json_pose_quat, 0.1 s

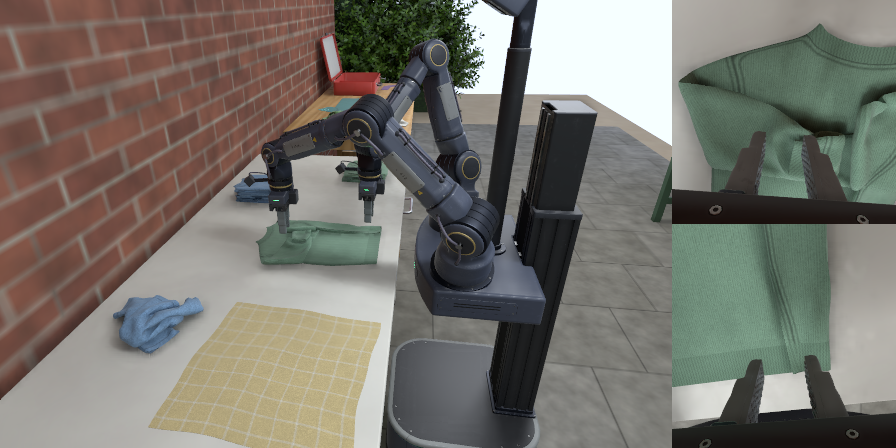R 323 -50 873, 0 0 -100, -4 -100 0, 34. L 559 55 874, 0 0 -100, 5 -100 0, 30. Base. Camera 196 1135 1457, 17 -87 -46, -98 -18 -3
{"right": {"position": [0.323, -0.050, 0.873], "rotation": [0.002, -1.000, 0.018, -0.001], "gripper": 0.034}, "left": {"position": [0.559, 0.055, 0.874], "rotation": [0.001, -1.000, -0.027, -0.001], "gripper": 0.030}, "base": [0.000, 0.000, 0.000]}

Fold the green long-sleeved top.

{"right": {"position": [0.335, -0.057, 0.878], "rotation": [0.002, -1.000, 0.012, -0.001]}, "left": {"position": [0.548, 0.095, 0.878], "rotation": [0.002, -1.000, -0.027, 0.000]}}
